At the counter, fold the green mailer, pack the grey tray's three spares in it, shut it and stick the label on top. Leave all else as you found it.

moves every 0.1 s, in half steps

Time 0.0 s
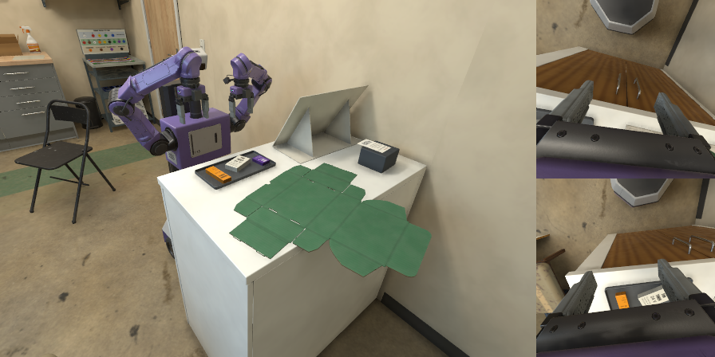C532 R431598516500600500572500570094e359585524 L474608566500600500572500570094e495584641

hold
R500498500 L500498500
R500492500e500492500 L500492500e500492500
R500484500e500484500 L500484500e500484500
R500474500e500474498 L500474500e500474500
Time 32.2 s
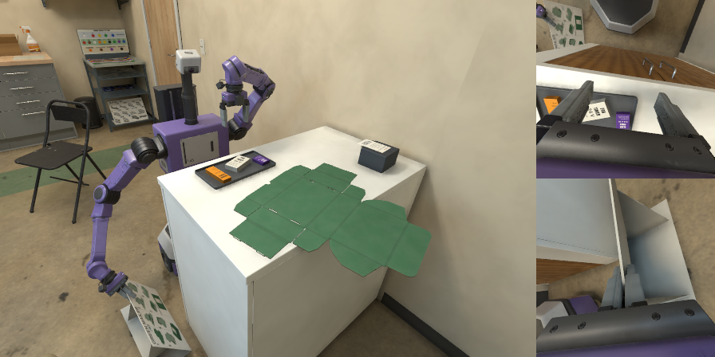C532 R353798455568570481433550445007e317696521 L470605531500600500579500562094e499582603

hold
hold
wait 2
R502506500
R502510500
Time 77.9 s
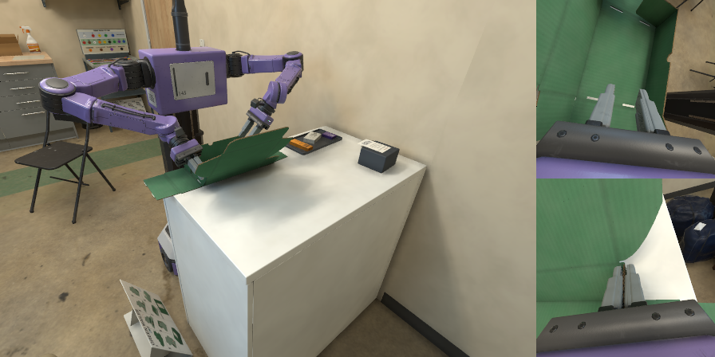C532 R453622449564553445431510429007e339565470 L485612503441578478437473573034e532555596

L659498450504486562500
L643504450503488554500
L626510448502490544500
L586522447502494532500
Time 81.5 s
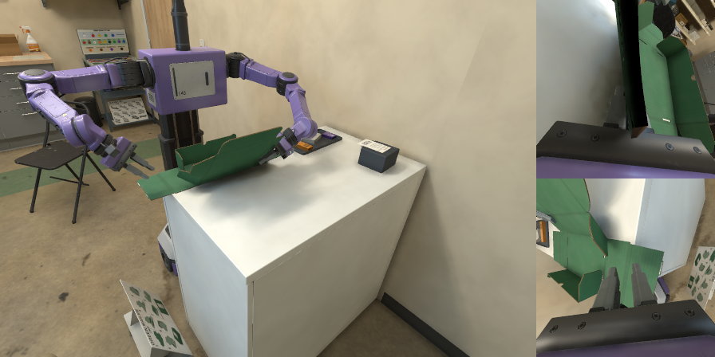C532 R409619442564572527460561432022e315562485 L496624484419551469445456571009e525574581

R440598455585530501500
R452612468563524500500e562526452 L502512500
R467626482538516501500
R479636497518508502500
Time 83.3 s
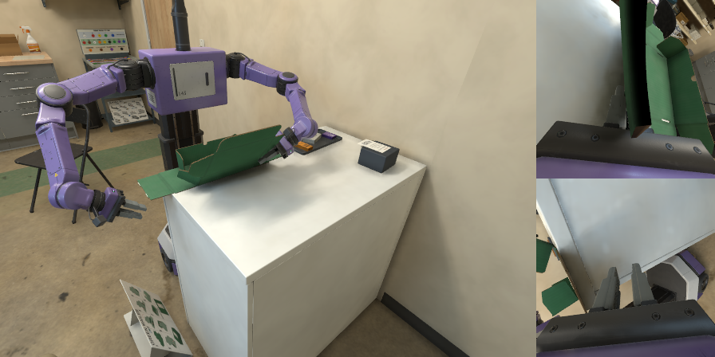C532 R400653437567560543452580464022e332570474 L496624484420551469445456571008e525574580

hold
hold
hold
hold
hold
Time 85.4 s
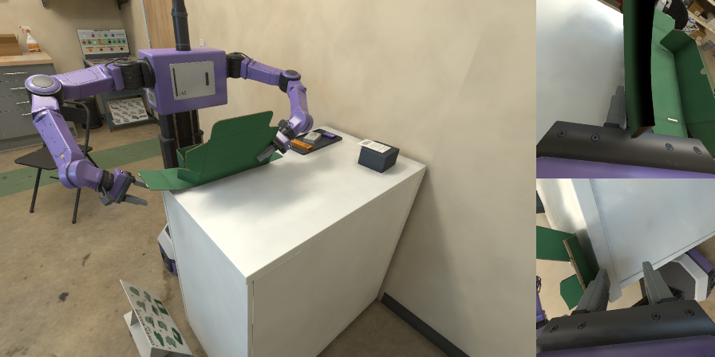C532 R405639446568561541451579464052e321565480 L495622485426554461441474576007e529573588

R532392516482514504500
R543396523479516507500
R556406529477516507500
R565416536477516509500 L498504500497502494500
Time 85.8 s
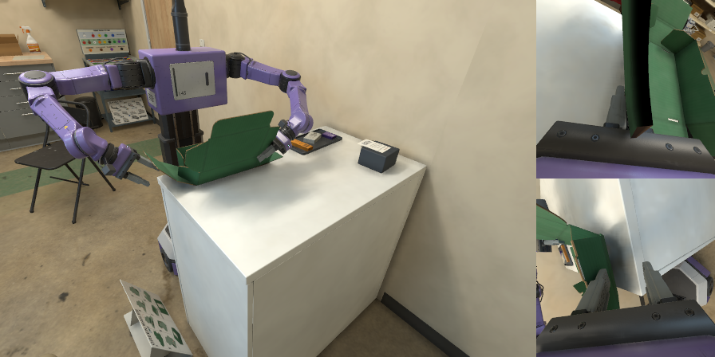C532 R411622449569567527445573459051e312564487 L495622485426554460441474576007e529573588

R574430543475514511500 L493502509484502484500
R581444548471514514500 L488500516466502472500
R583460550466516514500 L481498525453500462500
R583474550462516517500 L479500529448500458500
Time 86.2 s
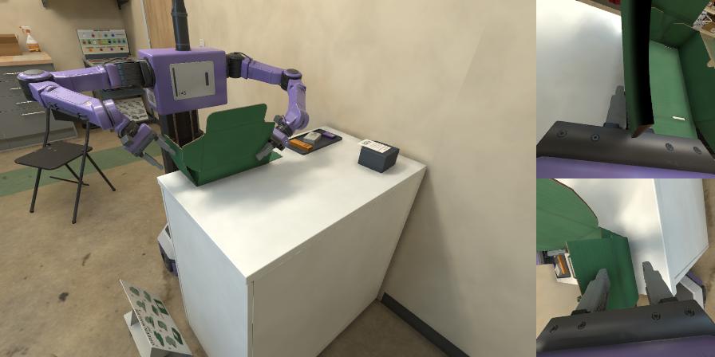C532 R424612457565575510437561453052e313562487 L493621487432556453439492579008e531572595

R578486547457514524500 L483502524458502467500
R571494537453512528500 L490504515471502477500
R551498522464510521500
R530498510479506511500
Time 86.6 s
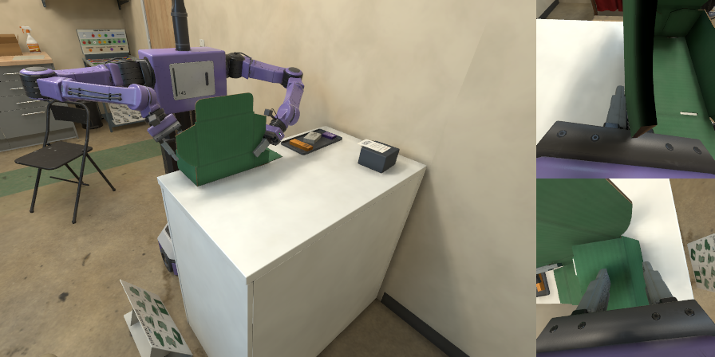C532 R435610464554583486426539445051e322558479 L491620490440555441439517578008e533572604

hold
hold
hold
hold
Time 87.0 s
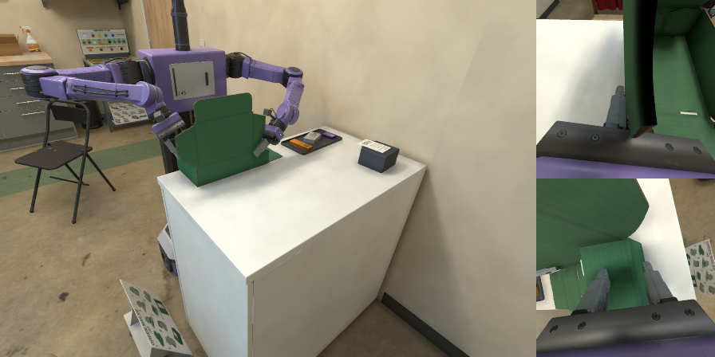C532 R436609464554583483425537444051e323557478 L491620490441556442440517578008e533572604

R510508497489500511500
R517516494477500525500e558484464
R525524493468500534500e583478451
R528532495467500538500e601472451 L500506498
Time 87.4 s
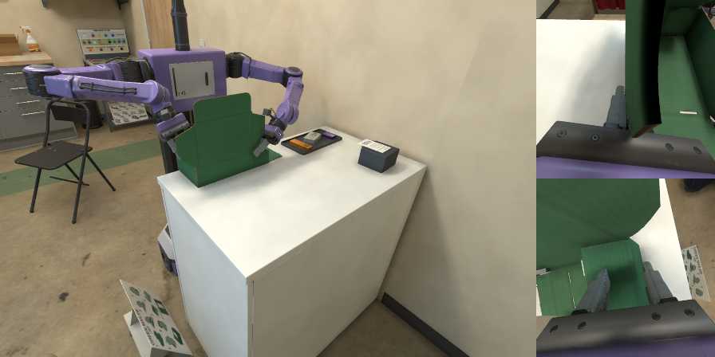C532 R438611464545585474423523441052e330555474 L491620490441556442440518578007e533572604

R521548493472500536500e589480458
R511562493477500529500e581488470
R503570492486502520500e556504479
R499570492
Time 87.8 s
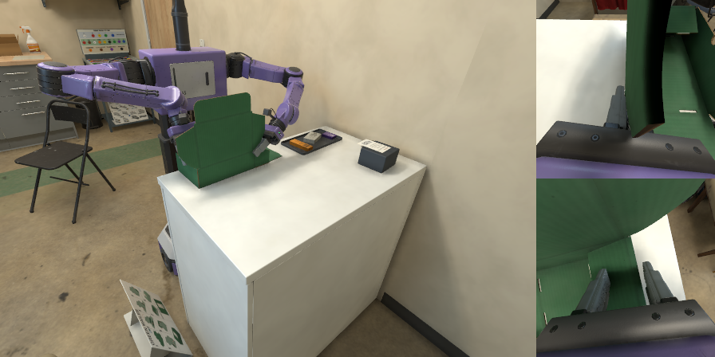C532 R441619464531587462421501439052e344553469 L491620490441556442440518578007e533572603

R499568494
R499564496
R499548496
hold
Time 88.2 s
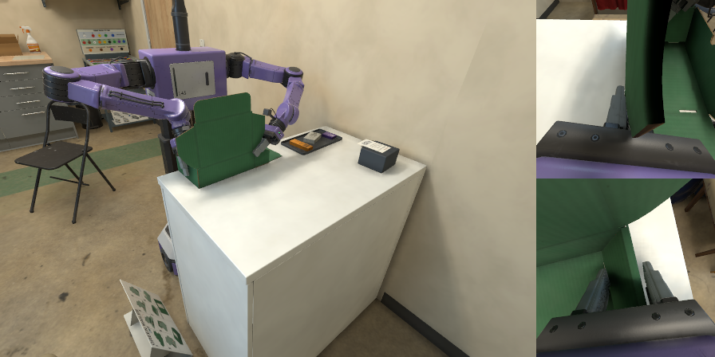C532 R441629463529587461420499440052e347556468 L491620490441556442440518578007e533572604

R500510498
hold
hold
R495504491497496504460
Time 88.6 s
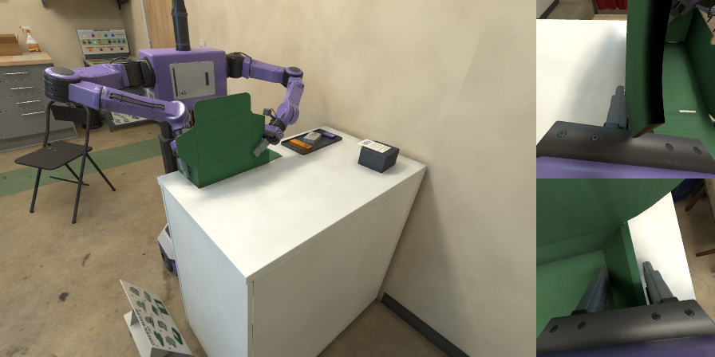C532 R441630463529587461420500440052e347556467 L491620490441556442440518578007e533572604

R492504483495494507460
R489504477493494509460
R489504477493496511490 L494506499
R489506479493498511490
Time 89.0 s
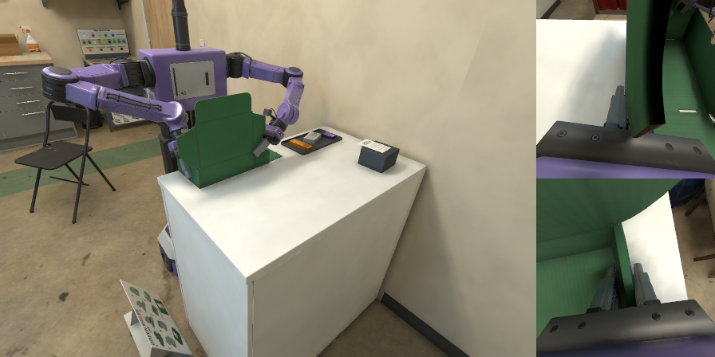C532 R440630461530587461424497436025e345556468 L492620490441556441439518577007e533572604

R492506485493500511490
R495506491495502511490
R497506494495504509492
R499506494497504506492
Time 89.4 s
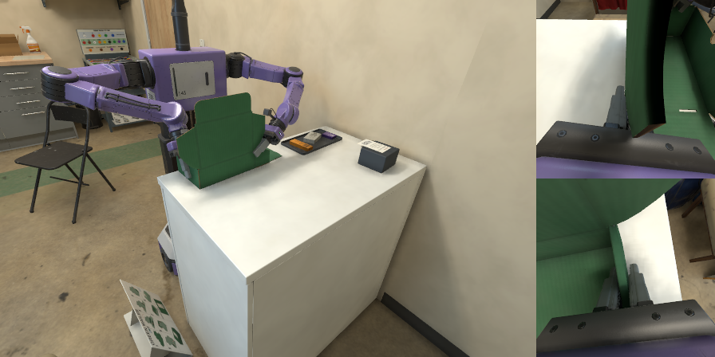C532 R439630460529587460424495435016e345556468 L492620490442556441439518577007e533572604

R499506496497504506492
R501506496497502506492
R501506496
hold
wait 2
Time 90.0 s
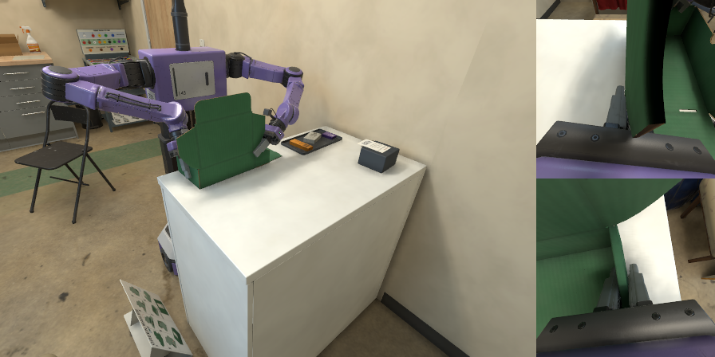C532 R439630460528587459424494435015e345556468 L492620490442556441439518577007e533572604

R501510496499504504507
R501514496
R501520496
R502522498498502500507
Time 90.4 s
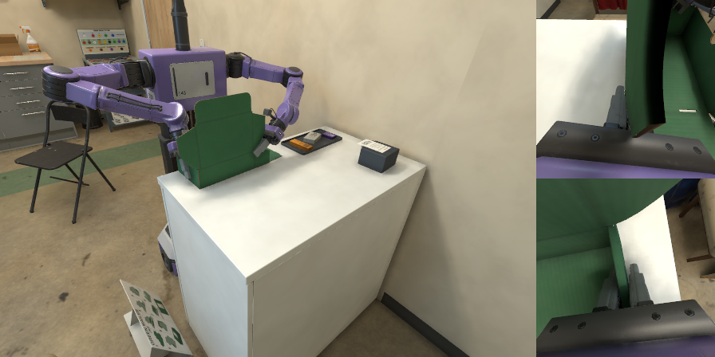C532 R439630459527587459424493436016e346555468 L492620490442556441439518577007e533572604

R502522498
R502520498
R501520496
R503522496
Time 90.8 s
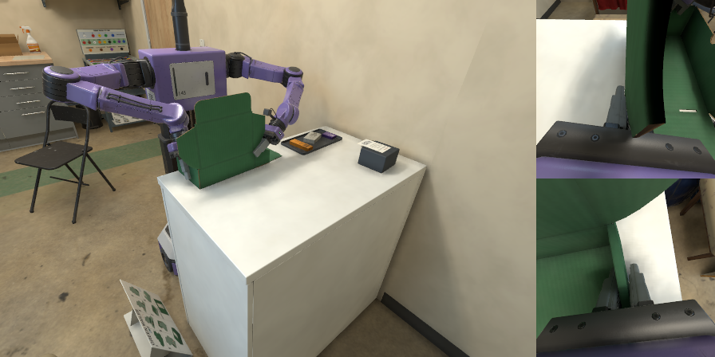C532 R439631460526588460424494436016e346556468 L492620490442556441439518577007e533572604

R503522496
hold
hold
hold
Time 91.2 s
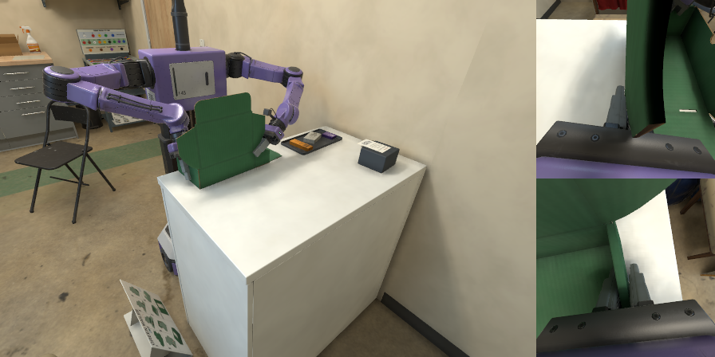C532 R439631460526588461424494435016e346556468 L492620490442556441439518577007e533572604

hold
hold
R504510498501502494490 L498504500500502500510
R504502501507502491500 L505500505502502502509
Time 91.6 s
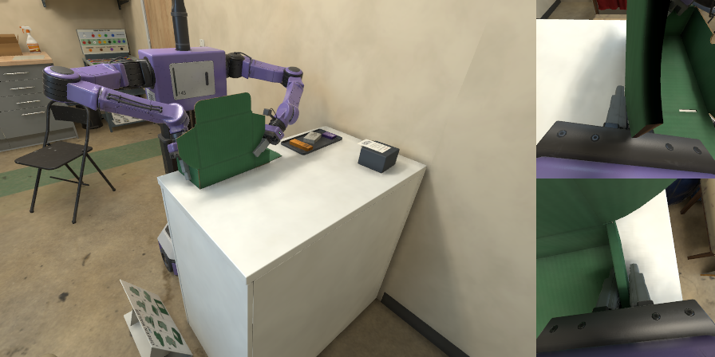C532 R439632460526588461424494436016e346556468 L491621490441556441439518578018e533572604

R504500501507500493500 L531478520509498507500
R504500499501500496493 L561458537518494514500
R504498498498500498493 L587444535522490517500
R502498498496500499493 L593454520522490517500
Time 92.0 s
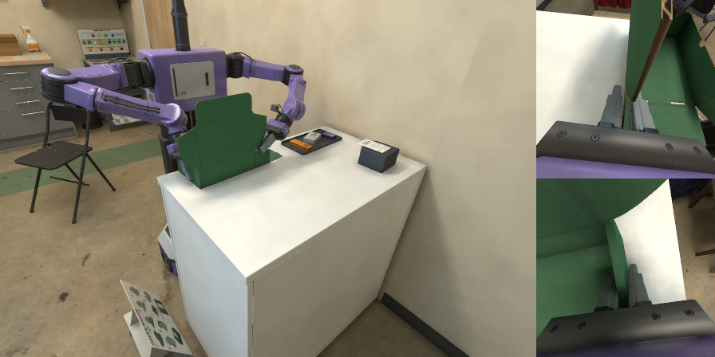C532 R439632460529589466424500435014e344557468 L499616495440557444436509577016e534569608

L575502490
L547550470
R500502498 L508580481504500501500
L479576509
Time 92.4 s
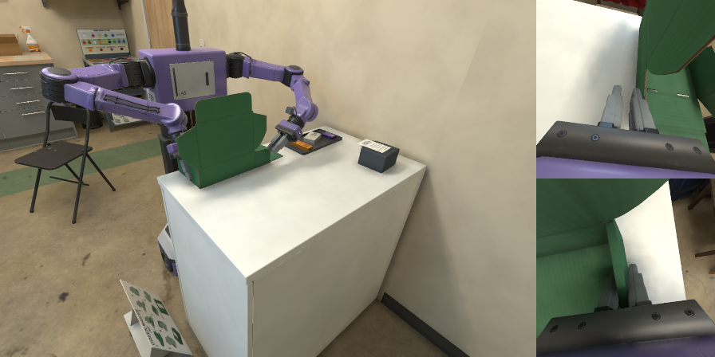C532 R439631460529589465424500435014e344556468 L508619493438557446434500575016e533571604

L457552544499496496500
L446526563499490490500e509488567
L431508559496484484500e509472569
L419502545496480480500
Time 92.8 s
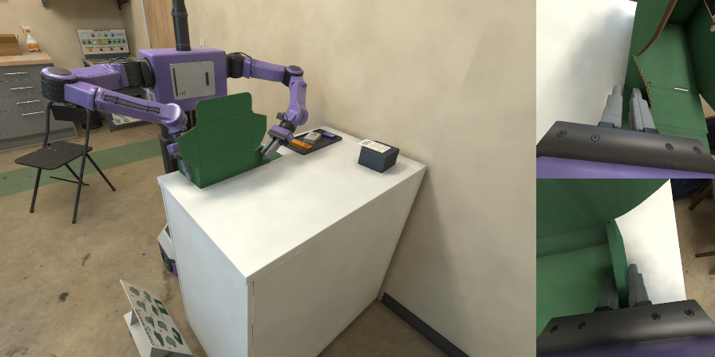C532 R439631460529589466425499434013e344557468 L500626500443560443431503572016e534571612

L409502517494478481500
L411500495493476479500
L418498474493478479500e499452446
L430496460493478479500
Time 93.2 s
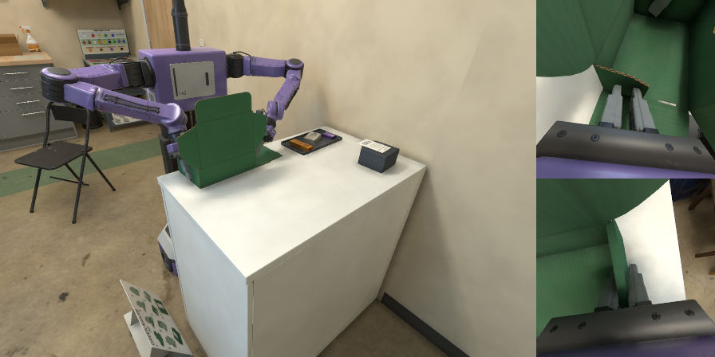C532 R439631460529589465424499435013e344557468 L486626501459564435423515562016e534563612

L445496446492478481500
L464496436492480483500
L478496434492482485500
L491498445495486489500
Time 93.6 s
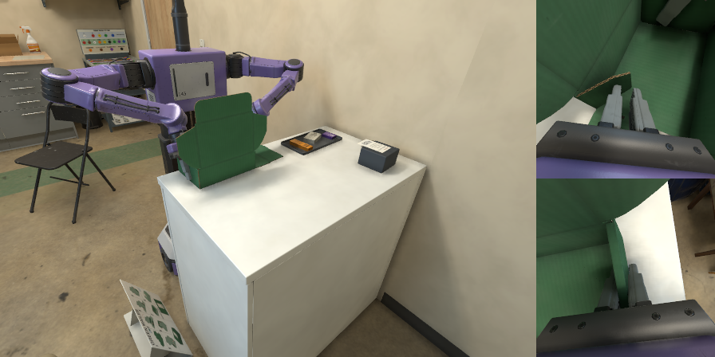C532 R439631460529589465424499435013e344557468 L479626493472565429420524554016e533563600

L497500462
L501500480
L503500490
hold
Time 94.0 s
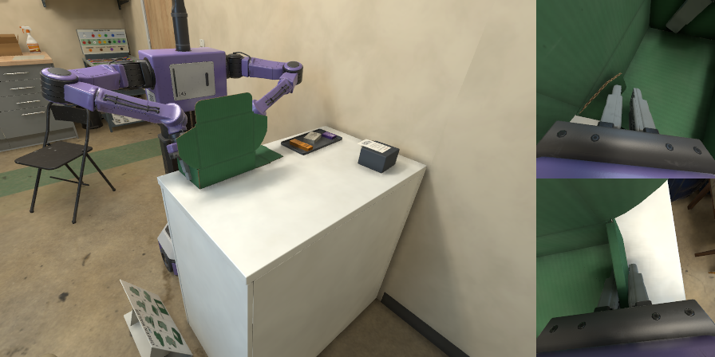C532 R439631460529589465424499436013e344557468 L479626487478565427418528550016e532565595

L502500502
L502500518501504504500
L503490538501506508500
L506468562501508510500
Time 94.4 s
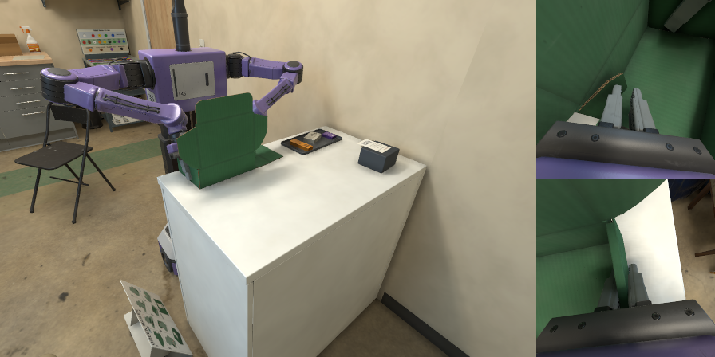C532 R439631460529589465424499435013e344557468 L479626489476565428419527551016e533564598

L510438575501508508500
L512406577
L508402565
L505430542502502502500
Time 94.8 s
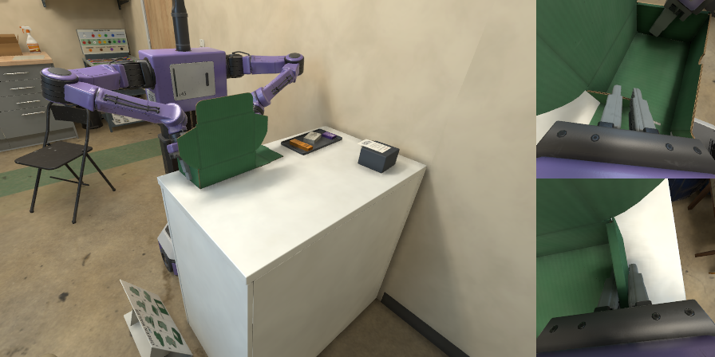C532 R439631460529589465424499435013e344557468 L480613501471564428419524554016e534556612

hold
hold
hold
hold
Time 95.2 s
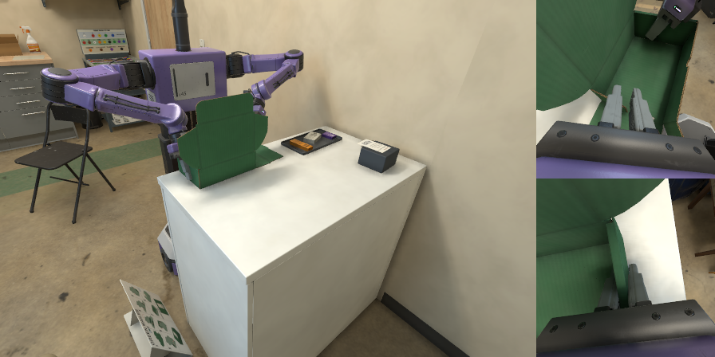C532 R439631460529589465424499435013e344557468 L481609503470564429419523555016e534554615

hold
L500500544505514511484e503522554
Re502494500 L501498589509526525500e496538599
Re502494500 L494496632513538537500e487542633
